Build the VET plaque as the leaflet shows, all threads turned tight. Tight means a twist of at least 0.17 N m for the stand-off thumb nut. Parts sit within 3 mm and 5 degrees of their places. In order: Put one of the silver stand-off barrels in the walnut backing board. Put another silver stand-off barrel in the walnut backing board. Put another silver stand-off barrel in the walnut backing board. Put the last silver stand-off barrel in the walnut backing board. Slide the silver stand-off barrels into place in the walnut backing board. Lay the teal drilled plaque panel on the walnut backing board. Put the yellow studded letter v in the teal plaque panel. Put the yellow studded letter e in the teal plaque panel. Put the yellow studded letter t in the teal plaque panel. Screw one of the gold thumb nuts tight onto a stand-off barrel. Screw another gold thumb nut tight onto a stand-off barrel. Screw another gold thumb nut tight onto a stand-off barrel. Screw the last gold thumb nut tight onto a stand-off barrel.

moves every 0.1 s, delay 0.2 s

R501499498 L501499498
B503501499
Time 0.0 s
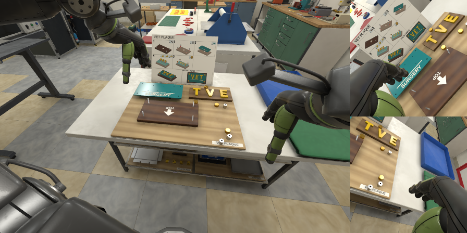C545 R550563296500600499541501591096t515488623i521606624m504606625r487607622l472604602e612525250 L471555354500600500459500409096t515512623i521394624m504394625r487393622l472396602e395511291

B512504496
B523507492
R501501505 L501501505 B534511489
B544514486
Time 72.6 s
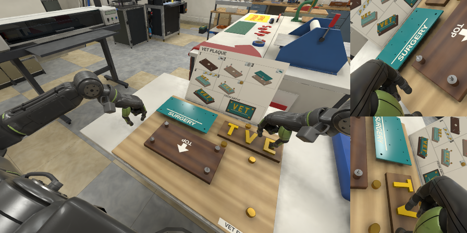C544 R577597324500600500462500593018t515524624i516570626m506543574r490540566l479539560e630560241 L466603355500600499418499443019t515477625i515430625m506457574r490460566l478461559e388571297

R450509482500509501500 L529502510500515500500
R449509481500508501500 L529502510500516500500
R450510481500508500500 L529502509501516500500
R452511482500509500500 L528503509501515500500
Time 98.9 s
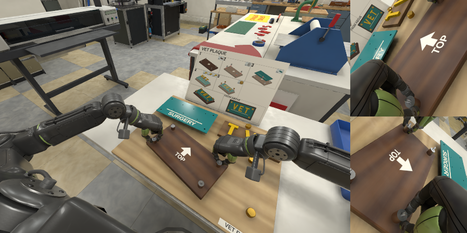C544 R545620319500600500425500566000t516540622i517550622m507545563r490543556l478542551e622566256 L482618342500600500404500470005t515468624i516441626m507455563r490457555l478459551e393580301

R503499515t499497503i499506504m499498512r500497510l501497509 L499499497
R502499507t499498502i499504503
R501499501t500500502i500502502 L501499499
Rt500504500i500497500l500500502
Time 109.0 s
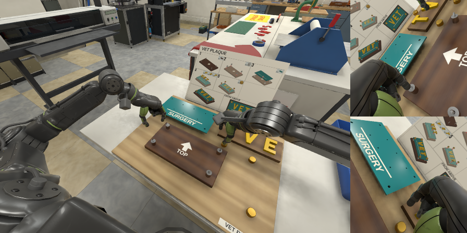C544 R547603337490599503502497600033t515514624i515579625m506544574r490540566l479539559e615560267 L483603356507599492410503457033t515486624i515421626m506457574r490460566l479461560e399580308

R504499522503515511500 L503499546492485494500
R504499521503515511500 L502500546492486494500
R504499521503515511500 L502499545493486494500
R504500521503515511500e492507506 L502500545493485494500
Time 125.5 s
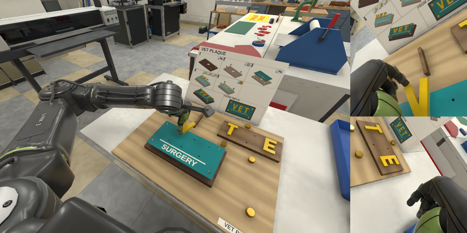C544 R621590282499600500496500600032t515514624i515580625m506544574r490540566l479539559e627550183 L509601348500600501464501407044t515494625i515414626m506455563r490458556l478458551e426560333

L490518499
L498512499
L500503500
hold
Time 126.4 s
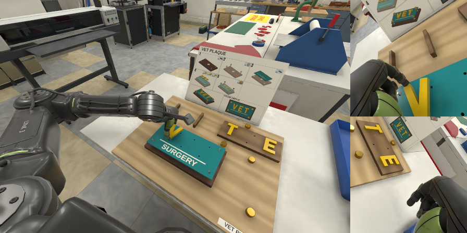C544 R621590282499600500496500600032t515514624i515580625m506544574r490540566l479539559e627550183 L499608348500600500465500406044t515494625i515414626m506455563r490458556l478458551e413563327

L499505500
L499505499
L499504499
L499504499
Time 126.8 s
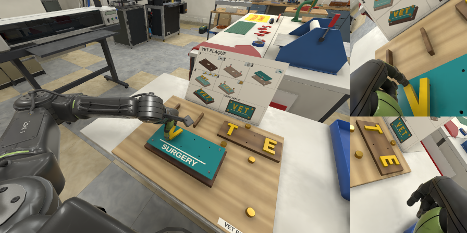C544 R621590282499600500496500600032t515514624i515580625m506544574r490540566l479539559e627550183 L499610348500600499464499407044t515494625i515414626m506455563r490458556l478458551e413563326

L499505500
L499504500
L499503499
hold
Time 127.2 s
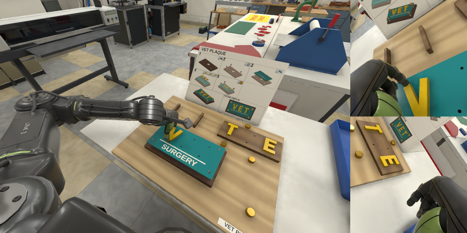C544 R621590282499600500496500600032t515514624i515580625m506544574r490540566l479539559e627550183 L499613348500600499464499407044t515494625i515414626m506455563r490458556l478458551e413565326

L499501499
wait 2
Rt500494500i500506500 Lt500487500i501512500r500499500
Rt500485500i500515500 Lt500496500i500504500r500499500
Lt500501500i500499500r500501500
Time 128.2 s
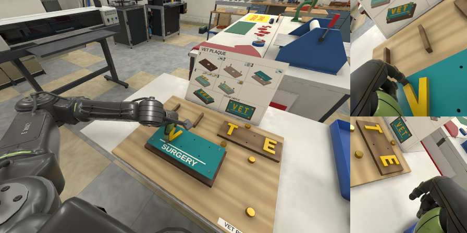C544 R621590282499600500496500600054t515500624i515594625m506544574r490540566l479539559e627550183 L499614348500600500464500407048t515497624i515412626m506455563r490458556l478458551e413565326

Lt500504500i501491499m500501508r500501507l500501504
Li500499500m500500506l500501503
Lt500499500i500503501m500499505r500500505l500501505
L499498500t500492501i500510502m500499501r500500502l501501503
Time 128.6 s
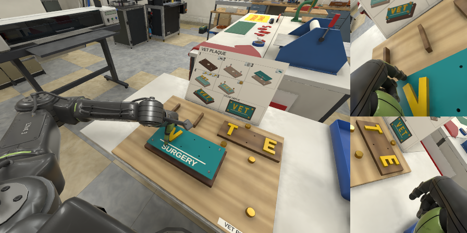C544 R621590282499600500496500600055t515499624i515594626m506544574r490540566l479539559e627550183 L499614348500600499464499407063t515505625i515398625m506457571r490460562l478460555e413565326

R499498499 Lt500486502i500515503m500500497r500500498l501499499
R498498501 L499497499t501485502i501516502l501499497
R495501509501503500500 L499488499t500506499i500494498m500500502r500500502l500500502
R492504518501507500500 L498478501500501500500t500512498i500488497r500500502l500500502
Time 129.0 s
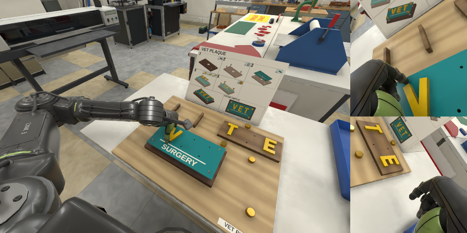C544 R621590282499600500496500600055t515499624i515594626m506544574r490540566l479539559e627550183 L499613348500600500464499407048t515496626i515410628m506456571r490459564l479460557e413565326

R488506528500510500500 L490474509500504500500t500505499i500493499r500500502l500500503
R485507536500512500500 L482475518500509500500t500504499i500497499r500500501l500500501
R483508540500513499500e512510549 L476482523500513500500
R482509541500514499500e509509551 L473488524500516500500
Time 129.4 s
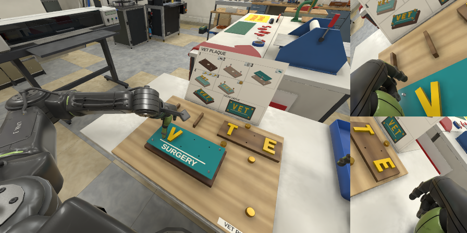C544 R617592292499600500507500600055t515499624i515594626m506544574r490540566l479539559e630552191 L496605350499600500460499409058t515503625i515402626m506456574r490460565l479460559e411562325

R483508541500514500500 L473491524500517500500
R483509541501514500500 L474490525500517499500
R484509540501514500500 L474490525500517499500
R484509539500513500500 L474490524500517500500
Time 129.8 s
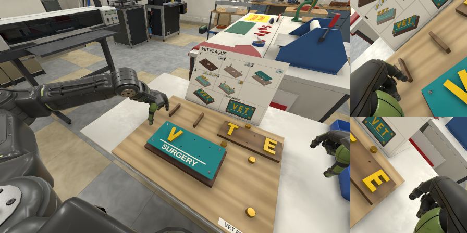C544 R610596310500600500528500596055t515499624i515594626m506544574r490540566l479539559e635557213 L486599361499600499439499421061t515504624i515402625m506456574r490460566l479461559e400557317

R483509540500514500500 L474490524500518500500
R484510539501513499500 L474490524501518500500
R487516533501510499500 L474491524501517500500
R490522525500507500500e487508528 L475491523500517500500
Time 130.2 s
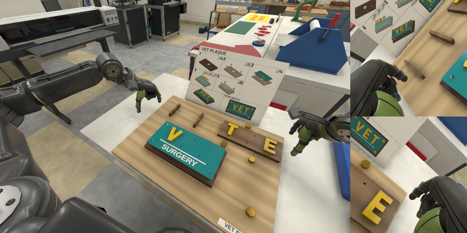C544 R603601328500600500547500588055t515499624i515594626m506544574r490540566l479539559e631561237 L474595372500600499421500439061t515505624i515402625m506456574r490460566l479461559e396556312

R495521512 L480491519500515500500
R499517503 L485493514500512501500
R501510498501500500500 L492496506501507501500
L498497501501502500500
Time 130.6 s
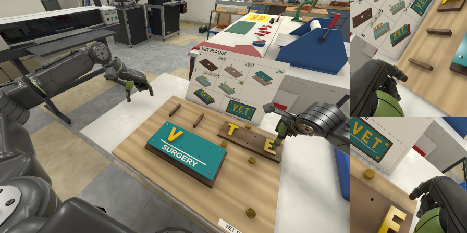C544 R600610337500600499554500584055t515499624i515594626m506544574r490540566l479539559e626565249 L465592382501600499409501459061t515505624i515402625m506456574r490460566l479461559e398556314

R500499498
hold
hold
hold
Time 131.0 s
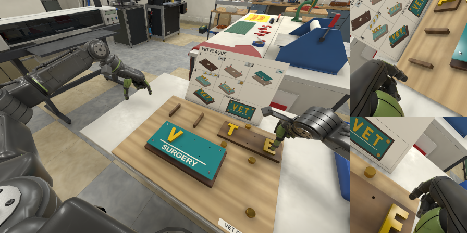C544 R599612337500600500554500584055t515499624i515594626m506544574r490540566l479539559e626566249 L463592383501600500407501463061t515505624i515402625m506456574r490460566l479461559e399556315

R501499498
R502499498 L502499498
hold
hold
hold
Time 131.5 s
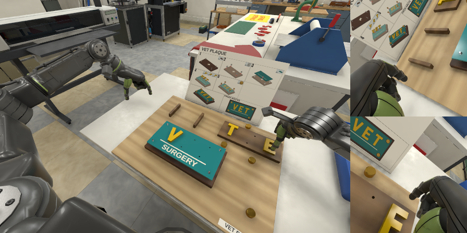C544 R600612337500600500554500584055t515499624i515594626m506544574r490540566l479539559e626566249 L463592383501600500407501462061t515505624i515402625m506456574r490460566l479461559e399556315

R501506499
R501514499500499500500
R501518499
R501517499
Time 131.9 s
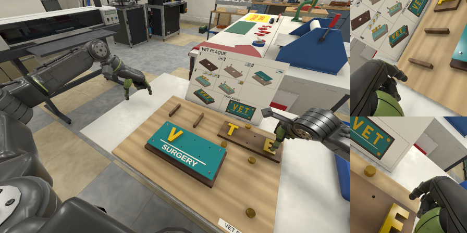C544 R600614337500600500554500584055t515499624i515594626m506544574r490540566l479539559e626567249 L463592383501600500407501462061t515505624i515402625m506456574r490460566l479461559e399556315

R501514499
R501509499
R500504499
hold
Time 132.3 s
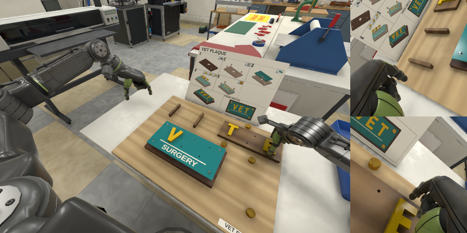C544 R600621337500600500554500584055t515499624i515594626m506544574r490540566l479539559e625570248 L463592383501600500407501462061t515505624i515402625m506456574r490460566l479461559e399556315

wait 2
Rt500506500i500496500
hold
Rt500506500i500496500
Rt500506500i500496500
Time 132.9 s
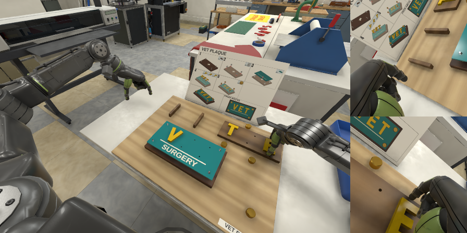C544 R600622337500600500554500584051t515502624i515592626m506544574r490540566l479539559e625571248 L463592383501600500407501462061t515505624i515402625m506456574r490460566l479461559e399556315

Rt500501500i500496500
Ri500496500
Ri500501500
Rt500508500i500495500
Rt501514500i501489500m500500497r500500497l500501498
Rt501519499i501484499l501500497
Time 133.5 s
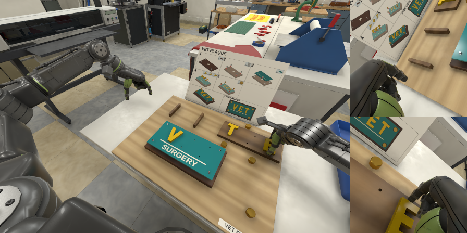C544 R600622337500600500554500584047t515504624i515588625m506544574r490540566l479539559e625571248 L463592383501600500407501462061t515505624i515402625m506456574r490460566l479461559e399556315

Rm500500497r500500497l501501497
Rt501518499i501484499m500500497r500500497l501501498
Rm500500497r500500497l500500498
Rm500500497r500500497l500500498
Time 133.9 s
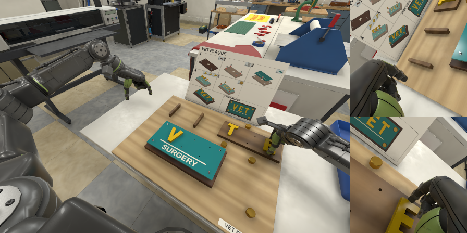C544 R600622337500600500554500584044t515506624i515586625m506544571r490540563l479540556e625571248 L463592383501600500407501462061t515505624i515402625m506456574r490460566l479461559e399556316

Rm500500497r500500497l500500498
R501498499
R501496499m500500497r500501498l500501498
R500493499
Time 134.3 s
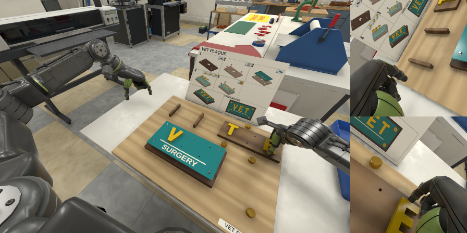C544 R600622337500600500554500584044t515506624i515586625m506544567r490540559l479540554e625571248 L463592383501600500407501462061t515505624i515402625m506456574r490460566l479461559e399556315

R500490499m500500497r500501498l500501498
R500485499
R501478498m500501498r499501499l500501499
R496469498e501485505
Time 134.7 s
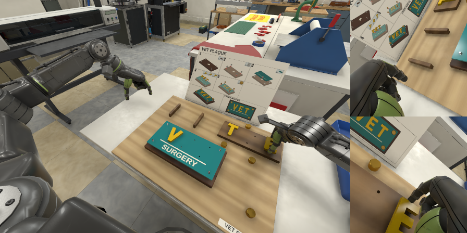C544 R600619337500600500554500584044t515506624i515586625m506544564r490541557l478541552e625570248 L463592383501600500407501462061t515505624i515402625m506456574r490460566l479461559e399556315

R488461498e499481510
R474467498i501484499r500502499 Le501496502
R459481499
R451493499
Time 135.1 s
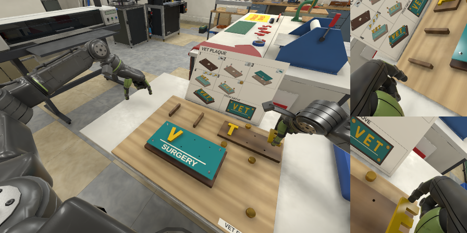C544 R596605337500600501554499584044t515506624i515586625m506545562r490542556l478542551e625564250 L463591383500600500407500463061t515505624i515402625m506456574r490460566l479461559e399556315

R448499499
R448500498 L501499499
R447500498e472500533
R448499498e470499532
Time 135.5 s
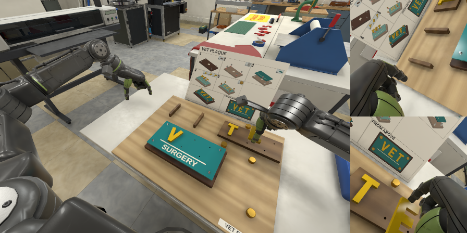C544 R575602337500600500554499584044t515506624i515586625m506545562r490543556l478542551e619563261 L463592383501600500407500462061t515505624i515402625m506456574r490460566l479461559e399555315

R449498498e466502531
R449499499499500501500e465500529
R448500499e463493528
R448499498e461480527
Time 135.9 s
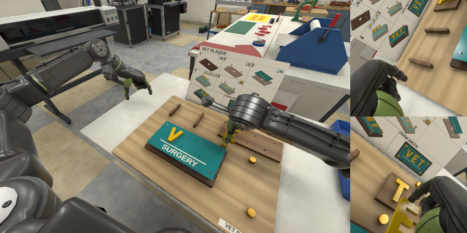C544 R551602336500600500554500584044t515506624i515586625m506545562r490543556l478542551e606564275 L463592383501600500407500462061t515505624i515402625m506456574r490460566l479461559e399555315

R448498498e461470524
R450500498e458475521
R453505498e456493517
R464511498e466506511
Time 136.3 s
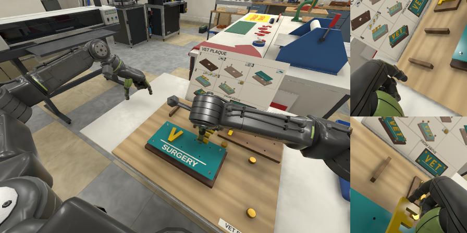C544 R528602336500600500554500584044t515506624i515586625m506545562r490543556l478542551e589556287 L464592383501600500407501462061t515505624i515402625m506456574r490460566l479461559e399555315

R482516499e482508505
R497516498e495509501
R501506498
hold
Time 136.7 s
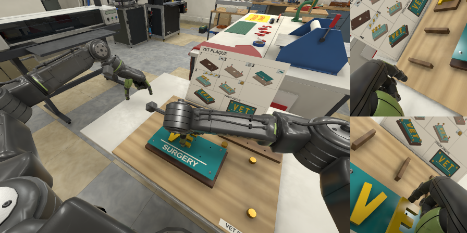C545 R515609332500600499555500584044t515506624i515586625m506545562r490543556l478542551e575557287 L463593379501600500407500463061t515505624i515402625m506456574r490460566l479461559e398556312

hold
R500499499
R500500499501500500500
R501502499
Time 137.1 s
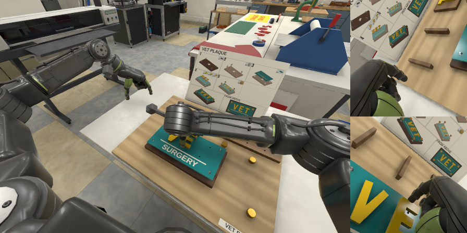C544 R516609336500600499554500584044t515506624i515586625m506545562r490543556l478542551e576557292 L464592383501600500407501462061t515505624i515402625m506456574r490460566l479461559e400555315

R501504499
R501505499500501499500
R501504499
R500504499
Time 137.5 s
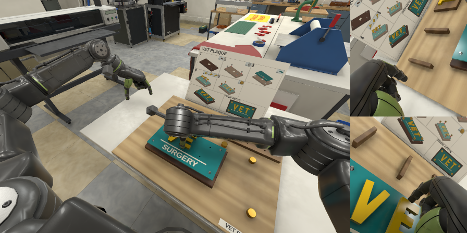C544 R516611336500600500554500584044t515506624i515586625m506545562r490543556l478542551e576558291 L464592383501600500407501462061t515505624i515402625m506456574r490460566l479461559e400555315

R500504499
R501504499
R501504499
R501504499
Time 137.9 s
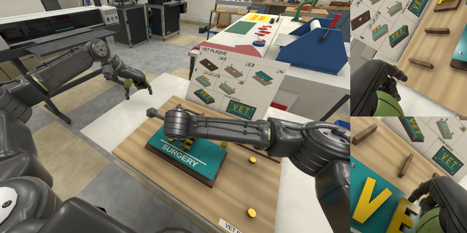C544 R516613336501600500554499584044t515506624i515586625m506545562r490543556l478542551e575559292 L464592383501600500407501462061t515505624i515402625m506456574r490460566l479461559e400555315

R500503499
hold
R501499499
hold
hold
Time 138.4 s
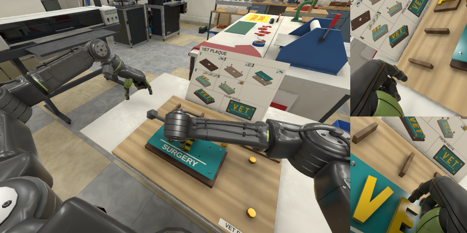C544 R516614337501600500554499584044t514506624i515586625m506545562r490543556l478542551e575560292 L464592383501600500407501462061t515505624i515402625m506456574r490460566l479461559e400555316

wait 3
R500499498t501513500i501489500
Rt500504500i500497500
Rt500499500i500501500
Rt500496500i500503500
Rt500495500i500505500m500500501
Rt500489500i500512500m500499505r500499502l500500503
Rt500492500i500509500m500498507r500498506l501498505
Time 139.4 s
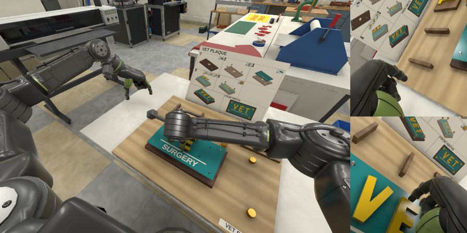C544 R516614336501600500555499584048t514504624i515589625m506545562r490543556l478542551e575560291 L464592383501600500407501462061t515505624i515402625m506456574r490460566l479461559e400555315

Rm500499509r500498504l501497506
Rr500498506l500499503
Rm500501504r500499505l500500502
Rm500500502l500500502
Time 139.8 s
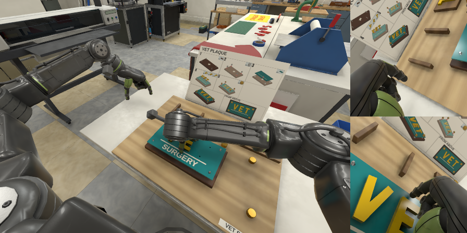C544 R516614336501600500555499584061t514495624i515599625m506543571r490541561l478540556e575560291 L464592383501600500407501462061t515505624i515402625m506456574r490460566l479461559e400555315

hold
R501495499m500500501r500500501
R501485499r500500501l501500501
R505476500
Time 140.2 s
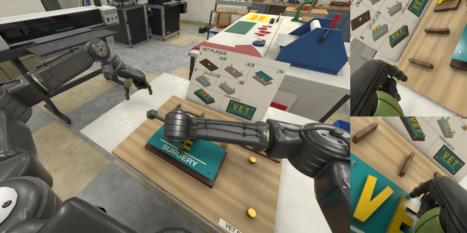C544 R516614336501600500555499584061t514495624i515599625m506543574r490540565l478540558e575560291 L464592383501600500407501462061t515505624i515402625m506456574r490460566l479461559e400555315

R520474506
R535478513
R546488518
R550496520e532496487
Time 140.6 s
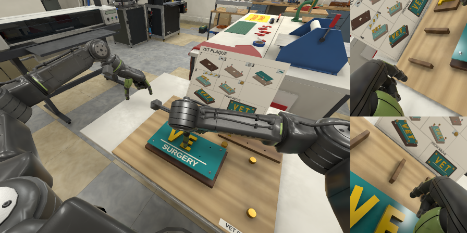C545 R520606334501600500555499583061t514495624i515599625m506544574r490540566l479540559e577557286 L463593379501600500407501463061t515505624i515402625m506456574r490460566l479461559e398556312

R551499521e530497486
R550498521501499501500e527497486
R550498520
R549500519
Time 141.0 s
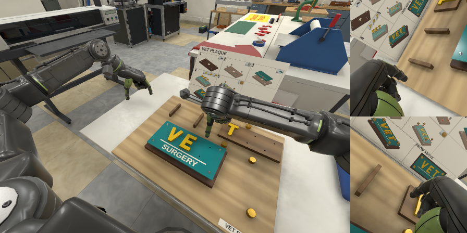C544 R543604348500600500554500584061t514495624i515599625m506544574r490540566l479540559e592554285 L464592383501600500407500462061t515505624i515402625m506456574r490460566l479461559e399555315

R547506518
R539512515
R523518509
R508519502
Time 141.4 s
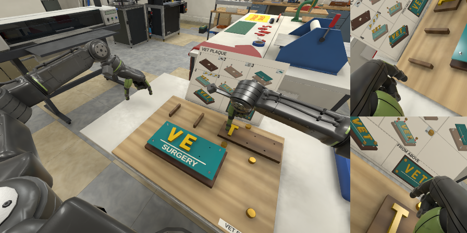C544 R563606357500600500554500584061t514495624i515599625m506544574r490540566l479540559e602555279 L464592383501600500407501462061t515505624i515402625m506456574r490460566l479461559e399555315

R501511499
R500503498
hold
R500499498
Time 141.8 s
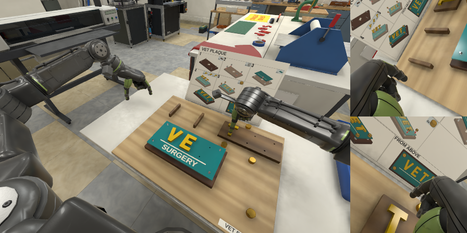C544 R567612359500600501554500584061t514495624i515599625m506544574r490540566l479540559e604559277 L463592383501600500407501462061t515505624i515402625m506456574r490460566l479461559e399555315

R500500499t501503500i500497500
R500506498499500500500t501506501i500495501m500500499r500500499e498501501
R500513497t500504500i500496500m500500501r500499500e498504501
R500516497t500506501i500495501m500500499r500500499e498507501
R500517497t500499500i500501500m500500501r500500501
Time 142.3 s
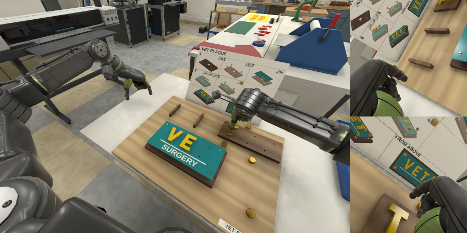C544 R567614358500600500554500584057t515498624i515596626m506544574r490540566l479540559e604559278 L464592383501600500407501462061t515505624i515402625m506456574r490460566l479461559e399555315

R500511498t500506500i500496500m500500499r500501499
R500508499t500498499i500503499m500500501r500500501
R501504499t500505500i500496500m500500499r500500499
Rt500496500i500503500m500500501r500500501
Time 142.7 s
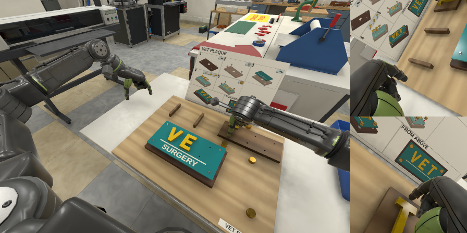C544 R567620358500600500554500584052t515501625i515593626m506544574r490540566l479540559e603562278 L464592383501600500407501462061t515505624i515402625m506456574r490460566l479461559e399555315

Rt500497500i500501500
hold
Rl500499500
Ri500501500
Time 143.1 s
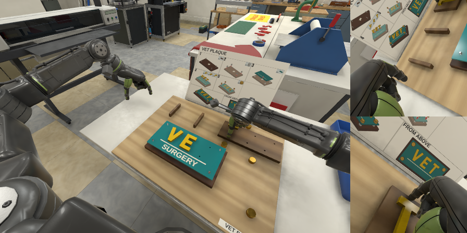C544 R567622358500600500554500584053t515501625i515593626m506544574r490540566l479540559e603563277 L464592383501600500407501462061t515505624i515402625m506456574r490460566l479461559e399555315

Rt500504500i500497500
hold
Rt500504500
Rt500504500i500497500
Rt500504500
Rt500504500i500497500
Rt500504500i500497500
Rt500499500i500502500
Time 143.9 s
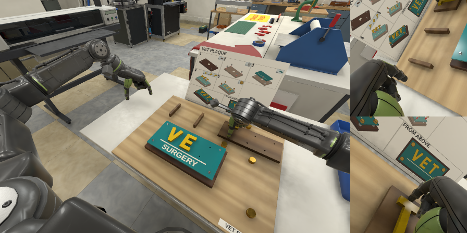C544 R567622358500600500554500584046t515505625i515589626m506544575r490540567l479539559e603563277 L464592383501600500407501462061t515505624i515402625m506456574r490460566l479461559e399555315

Rt500505500i500496500m500500499r500500499
Rt500512500i500489500m500500497r500500497l501501498
Rt501516499i501484499
Ri501486500m500500497r500500497l501500497
Rt501517499i501484500m500500497r500500497l500500498
Rm500500497r500500497l500500498
Ri501484499m500500497r500500497l500500498
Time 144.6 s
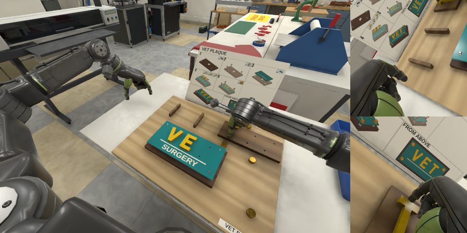C544 R567622358500600500554500584043t515508625i515587626m506544572r490540564l479539557e603563277 L464592383501600500407501462061t515505624i515402625m506456574r490460566l479461559e399555315

Rm500500497r500500497l500501498
hold
R500498499m500500497r500501497l500501498
R500496499
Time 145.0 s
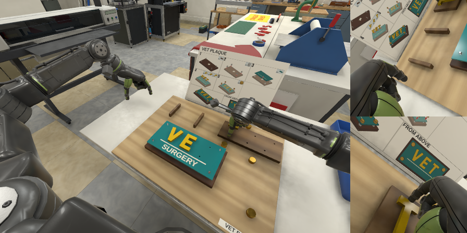C544 R567622358500600500554500584043t515508625i515587626m506544568r490540560l479540554e603563278 L464592383501600500407501462061t515505624i515402625m506456574r490460566l479461559e399555315

R500493498m500500497l500501498
R500490498m500501498r499501499
R501484498
R500477498
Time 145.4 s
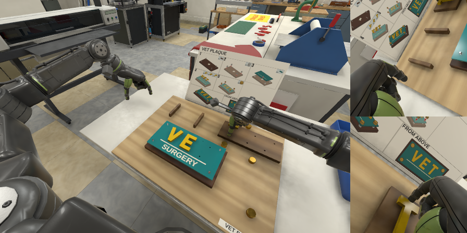C544 R567620358500600500554500584043t515508625i515587626m506544565r490541557l478541552e603562278 L464592383501600500407501462061t515505624i515402625m506456574r490460566l479461559e399555315

R497469496m500501499r500501499
R491461491e500478502
R480467482
R469482473
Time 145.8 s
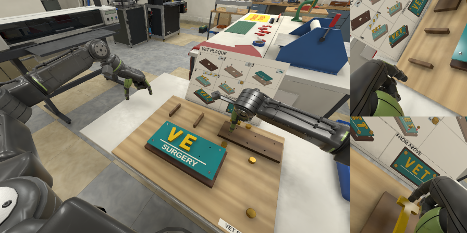C544 R566611357500600500554500584043t515508625i515587626m506545563r490542557l478541551e604558277 L464592383501600500407501462061t515505624i515402625m506456574r490460566l479461559e399555315

R463494468
R461499466
R461500467e485498511
R461500467
